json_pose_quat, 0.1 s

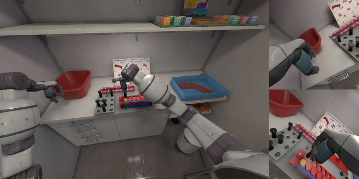R 669 -4 1061, 0 0 -100, 98 20 0, 22, tips 21 34 153, 30 78 155, 6 75 154. L 616 459 1092, -1 0 -100, -100 1 1, 43, tips 21 -26 153, 30 -89 155, 6 -90 154. Base. Head -8 42. Camera 116 -11 1552, 74 -10 -67, -14 -99 0
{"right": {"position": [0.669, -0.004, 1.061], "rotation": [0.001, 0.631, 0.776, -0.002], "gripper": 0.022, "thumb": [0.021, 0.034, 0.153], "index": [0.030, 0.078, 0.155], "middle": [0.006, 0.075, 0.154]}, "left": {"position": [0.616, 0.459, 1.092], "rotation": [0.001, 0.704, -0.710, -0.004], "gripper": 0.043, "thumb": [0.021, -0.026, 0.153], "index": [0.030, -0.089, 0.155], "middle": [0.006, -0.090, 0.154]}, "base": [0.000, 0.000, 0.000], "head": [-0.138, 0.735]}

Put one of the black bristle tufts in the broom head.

{"right": {"position": [0.670, -0.006, 1.055], "rotation": [-0.010, 0.631, 0.776, 0.007], "gripper": 0.007, "thumb": [0.022, 0.045, 0.151], "index": [0.030, 0.070, 0.153], "middle": [0.006, 0.073, 0.153]}, "left": {"position": [0.616, 0.459, 1.091], "thumb": [0.022, -0.026, 0.153], "middle": [0.006, -0.089, 0.154]}}
